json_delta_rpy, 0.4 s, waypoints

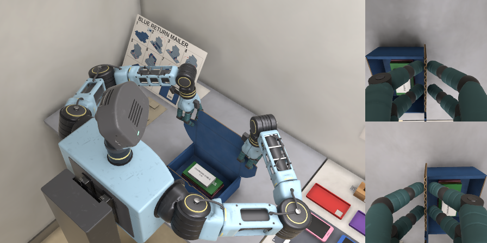R 467 -173 199, 0 10 -99, -100 3 0, 3, tips 19 -10 131, 19 10 131, -19 9 131, -19 -10 131. L 475 108 199, 0 -11 -99, 100 -3 0, 3, tips 19 8 131, 19 -10 131, -19 -10 131, -19 10 131. Base. Camera -309 -546 1410, 48 43 -77, 66 -75 0

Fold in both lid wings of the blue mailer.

{"right": {"position": {"x": -2.0, "y": 0.6, "z": -0.3}, "rotation": {"roll": 0.0, "pitch": 0.0, "yaw": -5.5}, "grip": 0.00, "thumb": {"thumb_x": 0.0, "thumb_y": 7.9, "thumb_z": -2.5}, "index": {"index_x": 0.0, "index_y": -10.5, "index_z": -3.4}, "middle": {"middle_x": 0.0, "middle_y": -11.2, "middle_z": -4.3}, "ring": {"ring_x": 0.0, "ring_y": 11.4, "ring_z": -4.4}}, "left": {"position": {"x": -3.5, "y": -0.6, "z": -0.3}, "rotation": {"roll": 0.0, "pitch": 0.0, "yaw": 5.5}, "grip": 0.00, "thumb": {"thumb_x": 0.0, "thumb_y": -9.8, "thumb_z": -3.4}, "index": {"index_x": 0.0, "index_y": 12.8, "index_z": -5.3}, "middle": {"middle_x": 0.0, "middle_y": 14.8, "middle_z": -5.7}, "ring": {"ring_x": 0.0, "ring_y": -12.4, "ring_z": -4.8}}, "base": {"forward": 0.2, "left": 0.1, "turn_left": 0.0}}
